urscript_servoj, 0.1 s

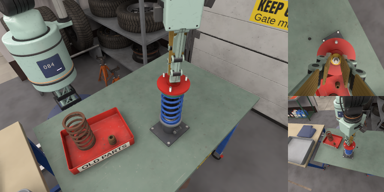R joints -16 41 86 0 52 144, 860 236 325, 0 0 -100, 79 -62 0, 27. Torso joints 151. Camera 1141 -109 665, -56 43 -71, 66 75 -6
servoj([-0.2773, 0.7224, 1.5096, 0.0003, 0.9075, 2.5134])
rq_move(216)
set_torso([0.151])

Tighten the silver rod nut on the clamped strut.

servoj([-0.2770, 0.7225, 1.5094, 0.0011, 0.9078, 2.1636])
